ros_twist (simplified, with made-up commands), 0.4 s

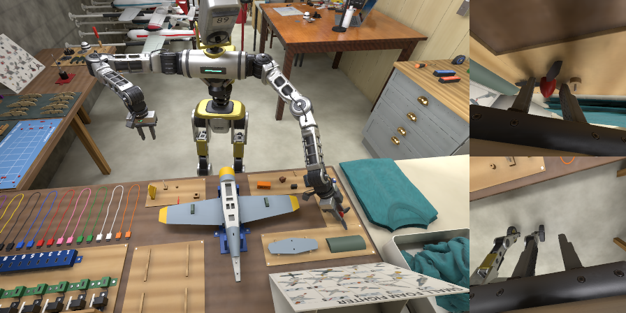R 359 -270 177, 0 0 -100, 17 -99 0, 36. L 589 565 18, 23 60 -77, -93 37 0, 40. Base. Camera 1092 172 851, -69 -5 -72, -8 100 0

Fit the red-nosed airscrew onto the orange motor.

right_twist: {linear: {x: 0.000, y: 0.000, z: 0.000}, angular: {x: 0.00, y: 0.00, z: 0.00}}
right_gripper: {position: 0.036}
left_twist: {linear: {x: 0.001, y: 0.000, z: -0.001}, angular: {x: 0.01, y: 0.01, z: 0.00}}
left_gripper: {position: 0.000}
cmd_vel: {linear: {x: 0.000, y: 0.000}, angular: {z: 0.000}}
